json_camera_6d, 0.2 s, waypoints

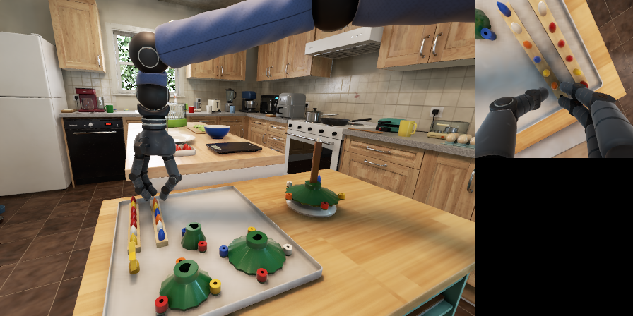R -226 95 618, -6 97 25, -98 -11 17, 18, tips 0 -21 176, 15 20 178, -15 19 178. Base. Camera 318, 3 -96 -26
{"arm": {"position": [-0.226, 0.095, 0.618], "rotation": [-0.190, 0.235, -0.953, -0.980, -0.105, 0.170], "gripper": 0.018, "thumb": [0.000, -0.021, 0.176], "index": [0.015, 0.020, 0.178], "middle": [-0.015, 0.019, 0.178]}, "base": [0.000, 0.000, 0.000]}

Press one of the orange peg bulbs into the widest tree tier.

{"arm": {"position": [-0.227, 0.107, 0.621], "rotation": [-0.190, 0.235, -0.953, -0.980, -0.106, 0.169], "gripper": 0.009, "thumb": [0.000, -0.018, 0.176], "index": [0.015, 0.015, 0.178], "middle": [-0.015, 0.015, 0.178]}, "base": [0.000, 0.000, 0.000]}
